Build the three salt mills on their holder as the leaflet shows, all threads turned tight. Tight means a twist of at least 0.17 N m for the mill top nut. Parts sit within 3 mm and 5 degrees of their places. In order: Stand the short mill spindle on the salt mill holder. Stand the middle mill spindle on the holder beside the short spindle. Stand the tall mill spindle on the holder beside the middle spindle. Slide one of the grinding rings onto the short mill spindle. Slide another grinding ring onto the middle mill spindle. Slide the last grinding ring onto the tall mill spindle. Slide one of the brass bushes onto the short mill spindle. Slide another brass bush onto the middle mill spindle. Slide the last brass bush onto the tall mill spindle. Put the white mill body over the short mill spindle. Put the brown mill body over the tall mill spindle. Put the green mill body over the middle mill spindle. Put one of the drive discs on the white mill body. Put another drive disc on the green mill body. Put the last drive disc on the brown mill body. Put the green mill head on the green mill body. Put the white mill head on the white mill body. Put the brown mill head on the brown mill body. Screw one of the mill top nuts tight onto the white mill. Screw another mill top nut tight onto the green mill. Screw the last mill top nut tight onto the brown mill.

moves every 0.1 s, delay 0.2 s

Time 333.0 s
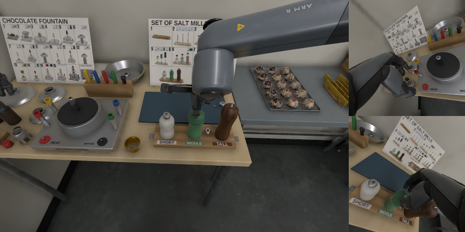C548 R517592339501600501504499600032t517523624i526571624m506571625r487540567e594508288 L390572328500600499547499412056t517490624i527417625m506417624r487460566e387512219 E500549

R501500501500471501500e516511489
R501500502500487501500
L499500500
hold
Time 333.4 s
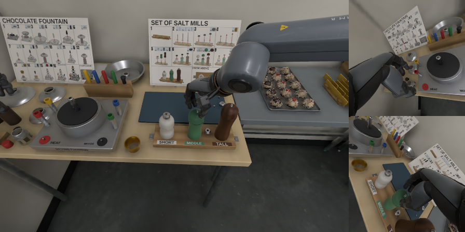C548 R517591338500600501448499585032t517523624i526571624m506571625r487540567e605514281 L389572328500600499547499412056t517490624i527417625m506417624r487460566e386512219 E500549

hold
hold
R501500500
R502500499 L501500500
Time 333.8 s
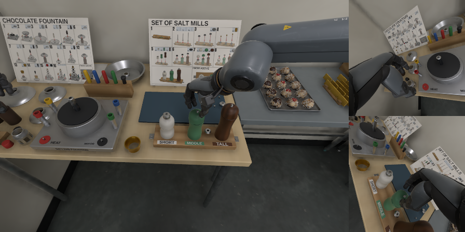C548 R517592339500600501446499584032t517523624i526571624m506571625r487540567e606514280 L389572328500600499547499412056t517490624i527417625m506417624r487460566e387512219 E500549

R502500499
L500500500
hold
hold
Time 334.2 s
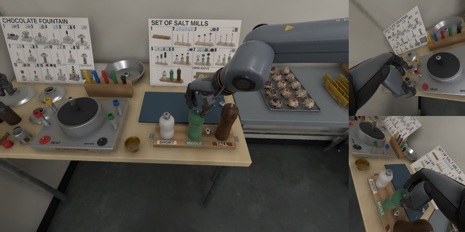C548 R518592339500600501446499584032t517523624i526571624m506571625r487540567e606515280 L390572328500600499547499412056t517490624i527417625m506417624r487460566e386512219 E500549

R500488499500501500500t500496500i500504500m500504500
R500477497500503501500t500491500i501509500m500509500
R501477491500508502500t500486500i501514500m500514500
R503483484500514503500t500484500i501515500m500515500
R504490479500518504500m500511500
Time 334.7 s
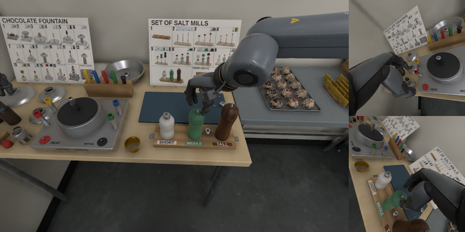C548 R518587338499600501448499585039t516519624i526575625m506575625r487540567e607514278 L389572328500600499547499412056t517490624i527417625m506417624r487460566e386512219 E500549

R504496476500519505500
R504500475499518505500
R504501476499518504500
R504503478499519504500e498493495
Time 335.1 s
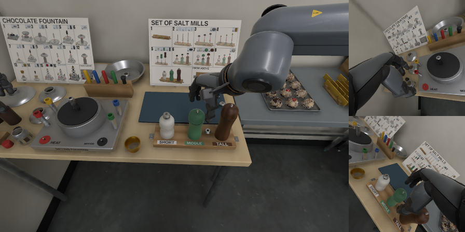C548 R519582330493600502470496595069t516504624i527589625m506590625r487540567e610511272 L389572328500600499547499412056t517490624i527417625m506417624r487460566e386512219 E500549

R503506481500519504500
R502511484500518504500
R501515487499518504500
R502520491499518505500
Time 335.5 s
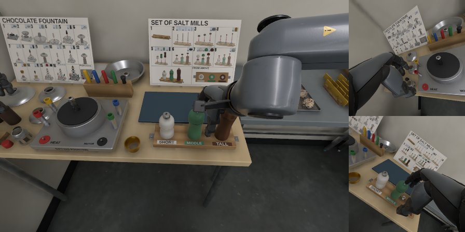C548 R521583320487599504498495600070t516503624i527589625m506590625r487540567e609509270 L389572328500600499547499412056t517490624i527417625m506417624r487460566e386512219 E500549

R501523495500519505500
R501524496500519504500
R500525496500519504500e476499529
R501525496500519504500
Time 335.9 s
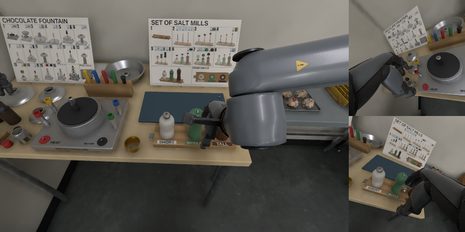C548 R521591316481598508526497597070t516503624i527589625m506590625r487540567e604508277 L389572328500600499547499412056t517490624i527417625m506417624r487460566e386512219 E500549

R501525496499519504500
R501525496499518505500
R501524496500518505500
R501520496500515503500
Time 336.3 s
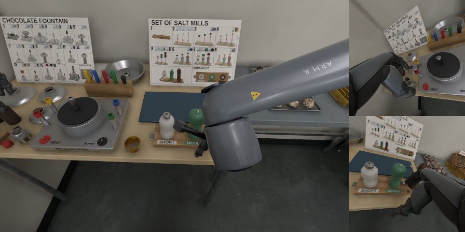C548 R522602315478597513552500585070t516503624i527589625m506590625r487540567e594510289 L390572328500600499547499412056t517490624i527417625m506417624r487460566e387512219 E500549

R500515497500512502500
R500508499
R500503499500502501500
hold
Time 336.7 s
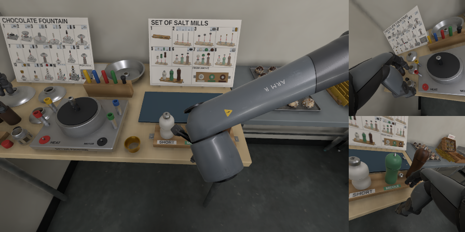C548 R522611313476595519570504571070t516503624i527589625m506590625r487540567e587516298 L389572328500600499547499412056t517490624i527417625m506417624r487460566e386512219 E500549

hold
hold
hold
hold
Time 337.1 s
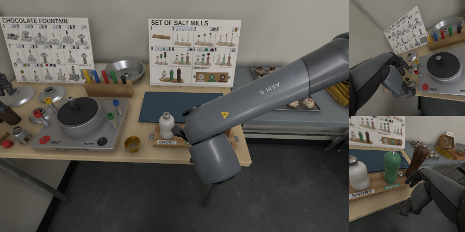C548 R522612313476595519571504570070t516503624i527589625m506590625r487540567e586517299 L389572328500600499547499412056t517490624i527417625m506417624r487460566e386512219 E500549

R499499500
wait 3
Ri500501500m500499500
Rt500496500i500505501m500487497
Rt501490500i501510501m500466482
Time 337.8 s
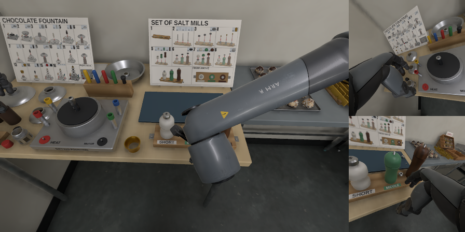C548 R522612313476595519571504570070t516503624i527589625m506590625r487540567e586517299 L389572328500600499547499412056t517490624i527417625m506417624r487460566e387512219 E500549

Rt501486499i501510500m500460464
Rt501488498i501510498m500469460
Rt500493498m500486472
hold
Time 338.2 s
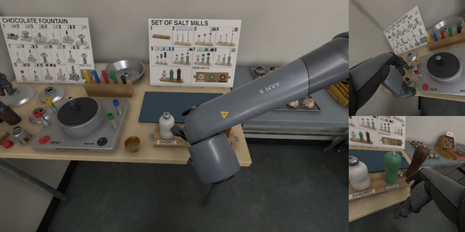C548 R522612313476595519571504570068t517491623i528600625m506552598r487540567e586517299 L389572328500600499547499412056t517490624i527417625m506417624r487460566e386512219 E500549

Rm500498494
Rm500500495
hold
hold
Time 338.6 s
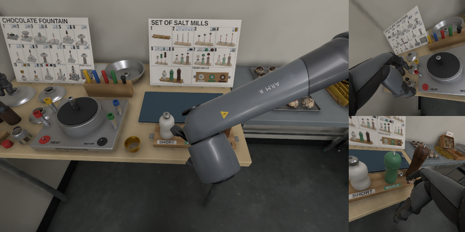C548 R522612313476595519571504570071t517487622i529605624m506543578r487540567e586517299 L389572328500600499547499412056t517490624i527417625m506417624r487460566e386512219 E500549

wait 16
R501504508500500499500
R502508515
R503509518
R503508519
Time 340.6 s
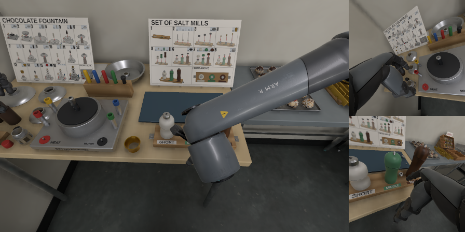C548 R522612315476595519571504570071t517487622i529605624m506544575r487540567e586517299 L389572328500600499547499412056t517490624i527417625m506417624r487460566e386512219 E500549

R503507518500500499500
R502506517
R501504517
R501503517
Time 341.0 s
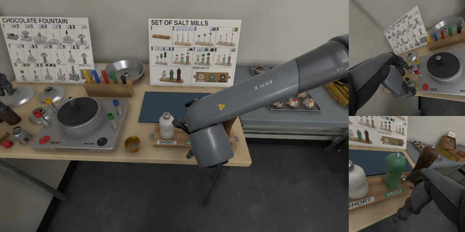C548 R523616323477596519571503570071t517487622i529605624m506544575r487540567e587520299 L389572328500600499547499412056t517490624i527417625m506417624r487460566e386512219 E500549

R501503515
R501504513
R501505512e497501502
R500506510
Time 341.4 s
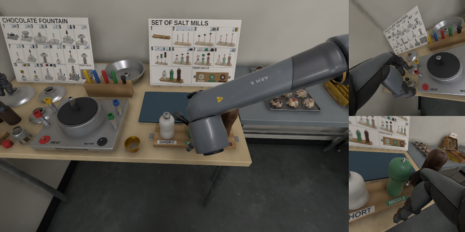C548 R523618330477596519571503570071t517487622i529605624m506544575r487540567e587521300 L389572328500600499547499412056t517490624i527417625m506417624r487460566e387512219 E500549

R500507507
R500508502
R500507498
R500505495
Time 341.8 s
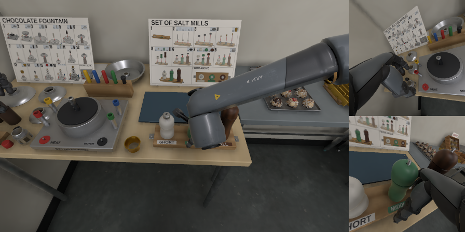C548 R523620334477596519571503570071t517487622i529605624m506544575r487540567e586522301 L389572328500600499547499412056t517490624i527417625m506417624r487460566e387512219 E500549

R500502493
R500500492
R500500491
R500500492
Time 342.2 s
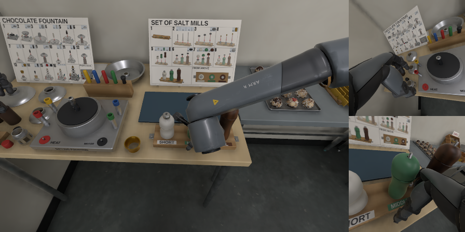C548 R523623332477596519571503570072t517487622i529605624m506544575r487540567e585524302 L389572328500600499547499412056t517490624i527417625m506417624r487460566e386512219 E500549

R500500495
hold
hold
hold
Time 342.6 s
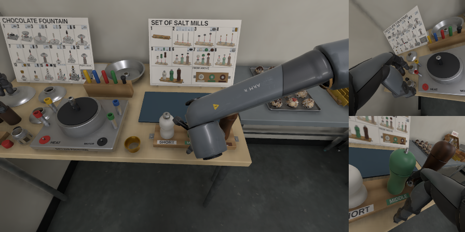C548 R523623329477596519571503570072t517487622i529605624m506544575r487540567e585524302 L389572328500600499547499412056t517490624i527417625m506417624r487460566e386512219 E500549

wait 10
R500500496
R499499492
R499499490
R500499490
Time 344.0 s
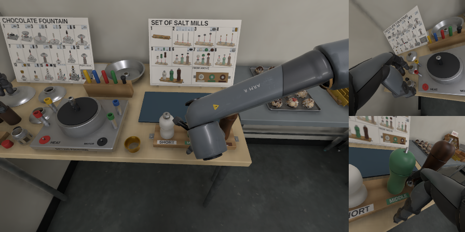C548 R523623329477596519572503570072t517487622i529605624m506544575r487540567e585524302 L389572328500600499547499412056t517490624i527417625m506417624r487460566e386512219 E500549

R500500490
R500499491
R500496496
R500492501
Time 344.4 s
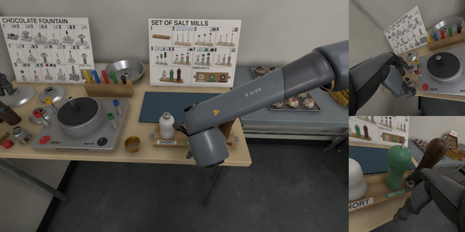C548 R523623325477596519571503570072t517487622i529605624m506544575r487540567e585523302 L389572328500600499547499412056t517490624i527417625m506417624r487460566e387512219 E500549

R500488501
R500485497
R499485488
R499486482
